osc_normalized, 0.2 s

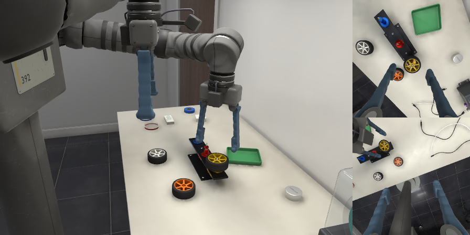R 400 -115 298, 0 0 -100, 7 -100 0, 124. L 564 21 135, -1 0 -100, 89 -45 -1, 88. Camera 486 -660 491, -5 92 -39, 100 5 0

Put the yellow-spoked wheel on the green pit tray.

[0.000, 0.000, 0.000, 0.000, 0.000, 0.000, -1.00, 0.004, -0.004, -0.024, 0.000, 0.007, 0.022, -0.42]
